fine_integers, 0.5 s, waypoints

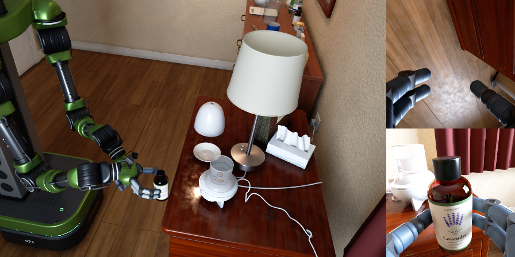R 705 -332 799, 97 -22 -9, -22 -98 2, 41, tips 0 -28 144, 12 30 147, -12 30 147. L 543 -203 599, 24 -24 -94, 85 -41 32, 50, tips 0 34 146, 12 -33 147, -12 -33 147. Camera 865 -999 1596, -8 78 -62, 98 16 7
70457,-33199,79921,21907,-2203,20071,4062,0,-2751,14414,1152,3021,14662,-1151,3022,14662,54266,-20281,59858,23875,14635,1157,4957,0,3372,14573,1152,-3295,14673,-1152,-3295,14673

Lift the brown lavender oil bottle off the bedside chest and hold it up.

64810,-32175,68505,21092,1335,21624,2565,0,228,13168,1152,219,13766,-1151,213,13764,54269,-20276,59850,23876,14638,1162,4992,0,3391,14600,1151,-3331,14678,-1152,-3331,14678
